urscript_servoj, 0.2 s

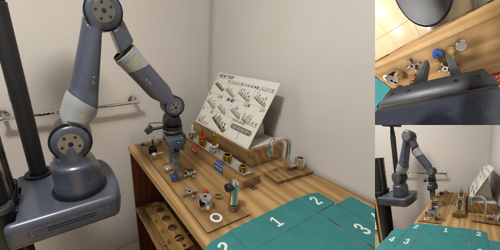R joints 6 26 115 0 40 2, 379 -32 85, 0 0 -100, 13 99 0, 44. Torso joints 550. Base. Camera 51 -730 510, 46 82 -34, 87 -49 -1
servoj([0.0994, 0.4455, 2.0053, -0.0022, 0.6900, 0.0343])
rq_move(153)
set_torso([0.550])
set_base([0.000, 0.000, 0.0000])

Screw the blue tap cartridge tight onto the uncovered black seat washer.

servoj([0.1010, 0.5268, 2.0219, -0.0024, 0.5921, 0.0331])
set_base([0.000, 0.000, 0.0001])
